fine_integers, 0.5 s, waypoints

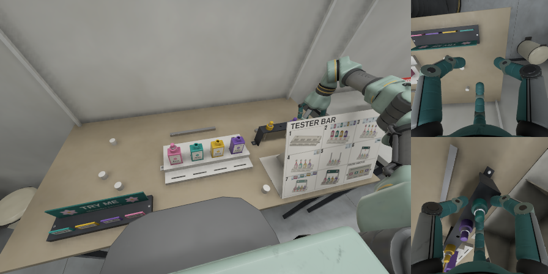R 520 -589 934, 0 0 -100, -100 0 0, 46, tips 0 -31 146, 26 15 147, -27 16 147. L 335 459 1100, -1 0 -100, -42 91 0, 58, tips 0 37 147, 32 -18 146, -33 -18 147. Base. Head -12 48. Camera 102 -16 1396, 66 -14 -74, -21 -98 0
51992,-58941,93448,-22216,22207,23,4603,0,-3110,14638,2636,1522,14673,-2716,1596,14651,33455,45939,109957,6814,-30593,0,5785,0,3714,14680,3170,-1812,14626,-3255,-1785,14653,0,0,0,-2077,8302

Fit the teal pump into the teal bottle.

51997,-58960,93428,-22216,22211,28,2826,0,-2314,14635,1688,961,14677,-1958,1134,14651,33468,45937,109952,6816,-30591,5,5818,0,3747,14612,3252,-1744,14672,-3307,-1786,14626,-1,10,0,-2069,8300
